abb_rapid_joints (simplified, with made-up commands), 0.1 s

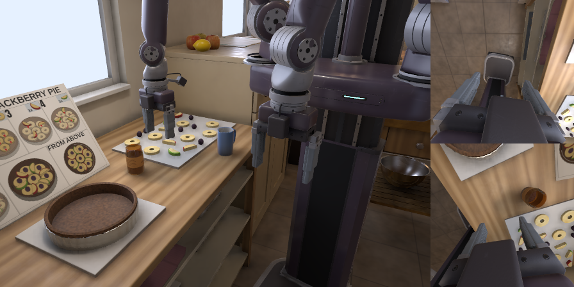R joints 47 33 26 114 2 8 -49, 270 -416 162, 0 1 -100, -1 -100 -1, 72. L joints -33 25 27 107 0 21 33, 350 1 213, 0 0 -100, 0 -100 0, 94. Torso joints 838. Base. Camera 849 201 502, -74 -53 -42, -59 81 0
T_ROB_R: MoveAbsJ [47.5,32.5,25.7,114.1,2.4,8.0,-49.1], v10, fine, tool0;
T_ROB_R: g_MoveTo 72.0;
T_ROB_L: MoveAbsJ [-32.7,25.0,26.7,107.1,0.2,21.1,32.5], v10, fine, tool0;
T_ROB_L: g_MoveTo 94.0;
Set_torso [838.5];
Set_base [0.0,0.0,0.0];

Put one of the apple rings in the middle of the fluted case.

T_ROB_R: MoveAbsJ [55.7,35.1,23.5,109.4,-1.3,12.0,-53.6], v400, fine, tool0;
T_ROB_L: MoveAbsJ [-32.7,25.1,26.7,107.1,0.1,21.1,32.6], v10, fine, tool0;
Set_base [0.0,-0.1,0.0];
